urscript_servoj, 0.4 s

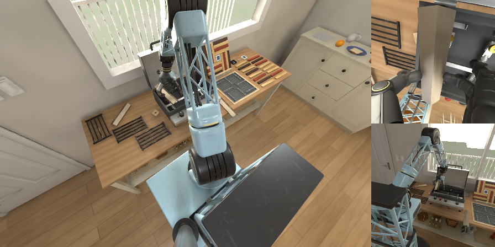R joints 21 41 3 101 7 50 59, 659 -170 203, -15 19 -97, 10 -97 -21, 45, tips 0 -37 160, 30 95 176, 0 32 161, -30 95 177. Torso joints 598. Base. Camera -5 161 955, 42 -32 -85, -60 -80 0
servoj([0.3742, 0.7144, 0.0528, 1.7626, 0.1299, 0.8739, 1.0351])
rq_move(179)
set_thumb([0.000, -0.037, 0.160])
set_index([0.030, 0.095, 0.176])
set_middle([0.000, 0.032, 0.161])
set_ring([-0.030, 0.095, 0.177])
set_torso([0.598])
set_base([0.000, 0.000, 0.0000])

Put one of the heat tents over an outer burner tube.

servoj([0.3986, 0.7719, 0.0309, 1.7420, 0.1771, 0.8357, 1.0764])
rq_move(204)
set_thumb([0.000, -0.014, 0.149])
set_middle([0.000, -0.002, 0.143])
set_ring([-0.030, 0.094, 0.177])
